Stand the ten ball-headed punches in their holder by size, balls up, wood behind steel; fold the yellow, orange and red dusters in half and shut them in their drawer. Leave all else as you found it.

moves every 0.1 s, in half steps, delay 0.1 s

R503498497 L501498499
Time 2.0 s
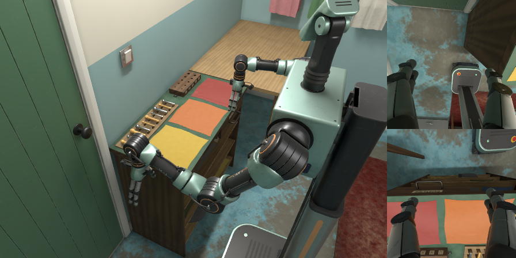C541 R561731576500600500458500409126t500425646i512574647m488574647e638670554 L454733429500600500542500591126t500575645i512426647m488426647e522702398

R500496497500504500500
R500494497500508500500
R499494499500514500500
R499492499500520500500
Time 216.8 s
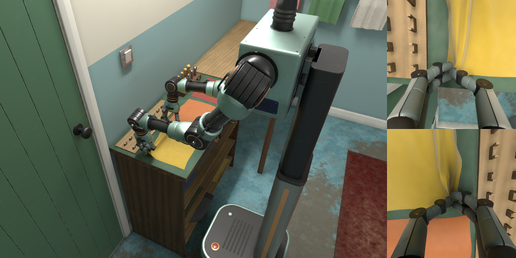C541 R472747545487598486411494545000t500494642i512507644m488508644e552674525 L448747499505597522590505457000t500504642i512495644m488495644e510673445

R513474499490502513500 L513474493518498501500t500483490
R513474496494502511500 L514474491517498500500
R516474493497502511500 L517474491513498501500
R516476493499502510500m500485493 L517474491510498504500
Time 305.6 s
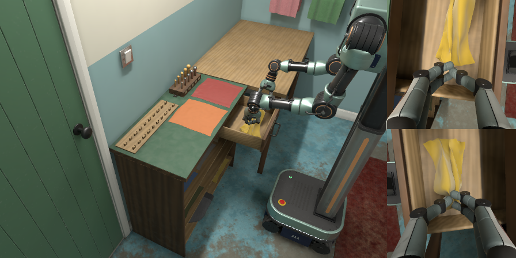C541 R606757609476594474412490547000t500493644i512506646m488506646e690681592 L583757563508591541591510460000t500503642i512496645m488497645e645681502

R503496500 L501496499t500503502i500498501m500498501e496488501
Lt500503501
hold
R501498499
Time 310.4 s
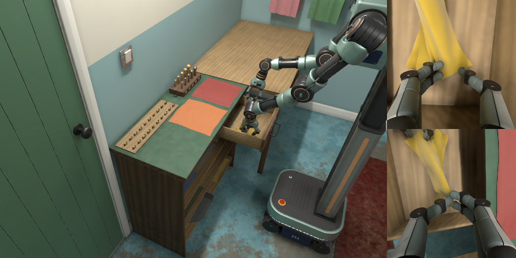C541 R592757616473595483414483548000t500493644i512504645m488506646e677675597 L586781567514594530590501456028t500521645i512476647m488476646e624670516

R508524494501500496500 L497502489496500501500t500503500i500496500m500488502
R511530491500498494500 L496502487t500504500i500498500m500489502
R514532491500498494500m500495498 L497502489496500501500i500500501
R514532491500500494500 L497504489t500503500m500491502
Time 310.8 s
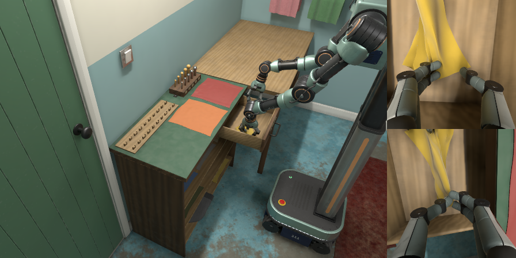C541 R593762615476596484413486547000t500494644i512503645m488507646e675674598 L585781566512595528590501456037t500525646i512472646m488470646e624671515

R515530490 L500504489496498501500t500502500m500493502
R514526491500500497500i500498499 L499504487t500502500i500499500m500493502
R515524490500498497500 L499504487496500499500t500502500
R514522491500498497500 L497504486494500500500
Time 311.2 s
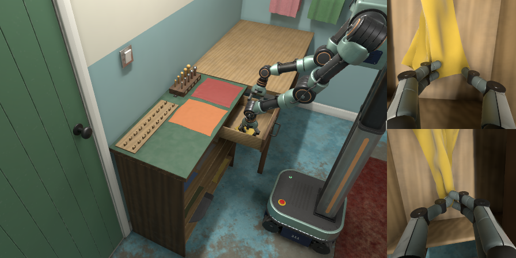C541 R596769614478596484413489547000t500494644i512503645m488507646e674673599 L584781565510596526590502456041t500528646i512473647m488468647e625671515

R515522490 L498504484t500502500i500498500
R517522491500500497500 L500504486496498499500
R521522490 L498504484494500500500t500503500i500497500m500493501
R518520490500500497500i500499500 L498504484t500502500i500498500m500495501
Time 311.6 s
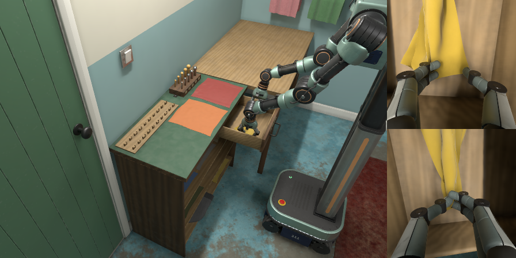C541 R599774612480597483412490546000t500494644i512502645m488507646e673673599 L583781564509597524590502456044t500530646i512471647m488467647e625671515

R520518489 L501504487t500503500i500497500m500494501
R515514490501500499500 L499504487496498499500t500501500i500498500m500495501
R514512491 L500504489t500502500i500498500
R510508496 L501504490
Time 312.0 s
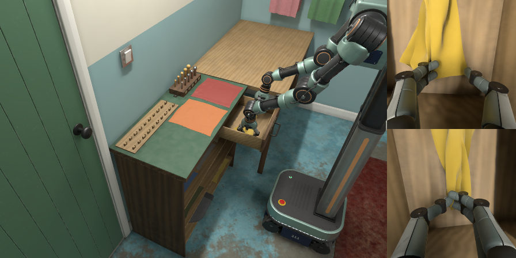C541 R602777610482597483412491546000t500494644i512502645m488507646e674673599 L583781563509597523589503455049t500533646i512469647m488465647e626671514

R507504499 L501504490m500497501
hold
Lm500498501
hold
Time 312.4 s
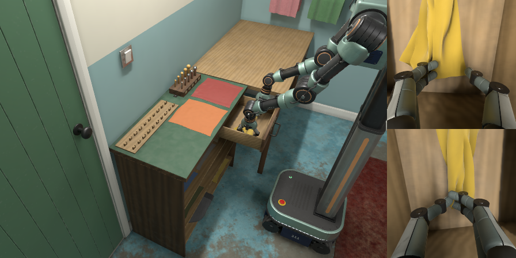C541 R604779609482597483412492546000t500494644i512502645m488507646e674674598 L582781563508597522590503456051t500534646i512467647m488465647e625671514

Lm500499501
hold
Lm500499501
R499500499 Lm500500501
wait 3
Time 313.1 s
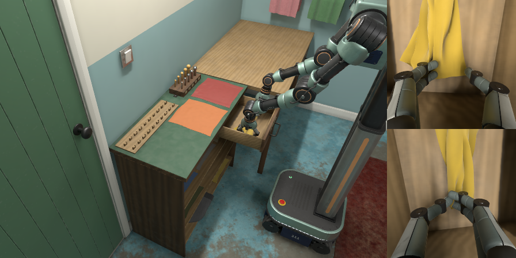C541 R604779610482597484412491546000t500494644i512502645m488507646e674673599 L582781563508597522590503456051t500534646i512467647m488466647e625671515

Lm500501500
hold
hold
hold
Lm500501501
hold
Lm500502501
hold
hold
hold
Lm500502500
hold
hold
hold
Lm500503501
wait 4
Lm500502500
hold
hold
L501504493497500500500t500498500i500502500m500503500
L497504494t500494499i500505499m500506499
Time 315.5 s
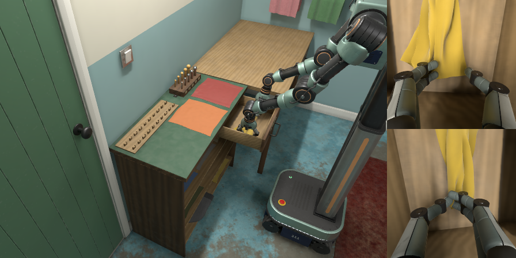C541 R604779609482597483412492546000t500494644i512502645m488507646e674674599 L582781563508597522590503456050t500534646i512467647m488467647e625671515

L496502496499498501500t500488497i500509498m500509498
L497502494501496501500t500483496i500513497m500513498
L501502496503498503500i500511498m500511499
L503502494503498506500t500494499
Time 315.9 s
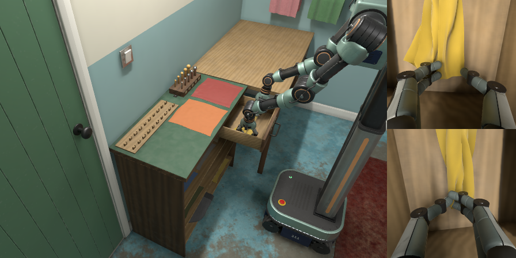C541 R604779609482597483412492546000t500494644i512502645m488507646e674674599 L581782563506597522590504456035t500525644i512474645m488473645e625671515

Lt500499501i500503501
L504500496500498503500t500501502i500500501m500501501
R501498501 Lt500504502i500498501m500498501
L503502497501500501500t500506502i500495501m500496502
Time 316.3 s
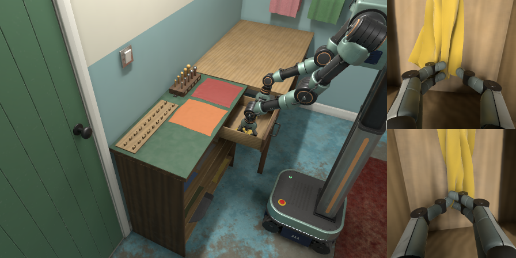C541 R604779609482597483412492546000t500494644i512502645m488507646e674674598 L581782562503597524590508457018t500517643i512482645m488481645e627672514

Lt500509503i500493502m500494502
Lt500507502i500496501m500496501
L506502497500498500500t500508503m500496502
L506504497500498503500t500505502m500498501
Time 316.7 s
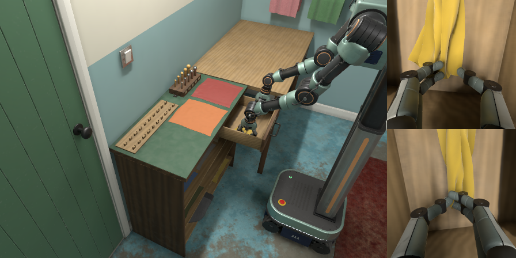C541 R604779609482597483412491546000t500494644i512502645m488507646e674673599 L580782563502597524590509457025t500519644i512477646m488478646e628673513

Lt500499500i500504499m500503499
L507504496501500501500t500493498i500508498m500507498
L506504497501500501500t500488496i500511497m500512496
L501502499501500504500t500488496i500510497m500510497
